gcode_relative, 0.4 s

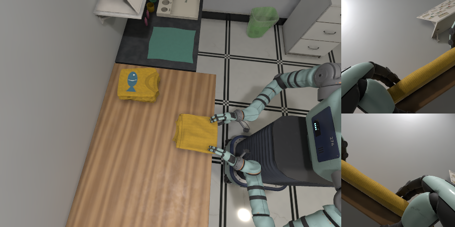R 485 -79 3, 79 34 -51, 54 0 84, 49, tips 13 8 104, 18 71 105, 3 70 105. L 485 64 3, 79 -34 -51, -54 0 -84, 50, tips 13 -8 104, 18 -71 105, 3 -71 105. Base. Camera 674 240 901, 5 -35 -93, -99 -13 0

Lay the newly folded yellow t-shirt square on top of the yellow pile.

T1 G91 G1 X-5.0 Y-0.2 Z-4.7
T2 G91 G1 X-4.4 Y0.1 Z-5.0 A0.0 B0.0 C0.0 S50.3
